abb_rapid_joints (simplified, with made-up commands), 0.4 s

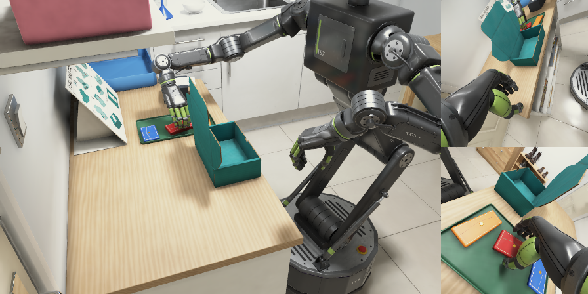R joints 50 37 -34 53 85 -94 -91, 524 -309 840, -1 0 -100, -7 100 0, 70, tips 15 4 125, 21 90 126, 4 89 125, -13 90 122, -27 90 109. L joints 17 67 -4 118 92 -79 -24, 389 296 991, -1 0 -100, -56 83 0, 31, tips 15 -24 124, 21 -70 126, 4 -70 125, -12 -70 122, -27 -72 110. Torso joints 435. Base. Camera 919 864 1589, -35 -73 -59, -89 45 -3
T_ROB_R: MoveAbsJ [50.4,36.6,-34.3,53.4,85.4,-93.9,-91.3], v10, fine, tool0;
T_ROB_R: g_MoveTo 70.0;
T_ROB_R: Set_thumb [14.8,4.3,124.5];
T_ROB_R: Set_index [21.1,89.5,125.7];
T_ROB_R: Set_middle [3.7,89.2,125.2];
T_ROB_R: Set_ring [-12.8,90.3,121.8];
T_ROB_R: Set_little [-27.4,90.2,108.8];
T_ROB_L: MoveAbsJ [17.2,66.6,-3.8,118.3,92.0,-79.5,-24.1], v10, fine, tool0;
T_ROB_L: g_MoveTo 30.6;
T_ROB_L: Set_thumb [15.1,-24.0,124.1];
T_ROB_L: Set_index [21.4,-69.5,125.5];
T_ROB_L: Set_middle [3.9,-69.6,125.1];
T_ROB_L: Set_ring [-12.3,-70.0,121.9];
T_ROB_L: Set_little [-27.5,-71.5,109.6];
Set_torso [435.5];
Set_base [0.0,0.0,0.0];

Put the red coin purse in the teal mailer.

T_ROB_R: MoveAbsJ [49.6,35.6,-34.6,51.0,84.6,-92.3,-93.6], v50, fine, tool0;
T_ROB_R: g_MoveTo 71.5;
T_ROB_R: Set_thumb [14.9,3.5,124.5];
T_ROB_R: Set_index [21.1,89.1,125.7];
T_ROB_R: Set_middle [3.7,90.3,125.3];
T_ROB_R: Set_ring [-12.8,90.1,121.8];
T_ROB_R: Set_little [-27.4,91.1,108.5];
T_ROB_L: g_MoveTo 30.7;
T_ROB_L: Set_thumb [15.7,-23.5,124.0];
T_ROB_L: Set_index [21.4,-69.5,125.6];
T_ROB_L: Set_little [-27.4,-71.5,109.3];
Set_base [0.0,0.1,0.0];
